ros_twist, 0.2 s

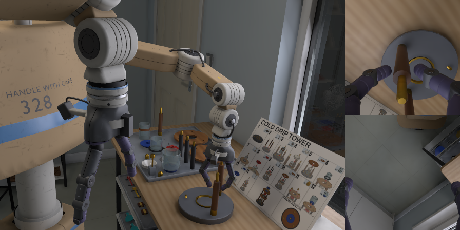R 366 -183 398, 0 0 -100, 0 100 0, 126, tips 0 -74 146, 0 74 147. L 424 343 137, 0 0 -100, -100 -6 0, 29, tips 0 23 145, 0 -22 146. Base. Camera 627 -567 687, -36 88 -33, 92 39 5

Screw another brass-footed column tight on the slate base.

right_twist: {linear: {x: 0.000, y: 0.000, z: 0.000}, angular: {x: 0.00, y: 0.00, z: 0.00}}
right_gripper: {position: 0.126}
right_thumb: {thumb_x: 0.000, thumb_y: 0.000, thumb_z: 0.000}
right_index: {index_x: 0.000, index_y: 0.000, index_z: 0.000}
left_twist: {linear: {x: 0.002, y: 0.000, z: -0.001}, angular: {x: 0.04, y: 0.01, z: 1.72}}
left_gripper: {position: 0.021}
left_thumb: {thumb_x: 0.000, thumb_y: -0.016, thumb_z: 0.000}
left_index: {index_x: 0.000, index_y: 0.023, index_z: 0.000}
cmd_vel: {linear: {x: 0.000, y: 0.000}, angular: {z: 0.00}}
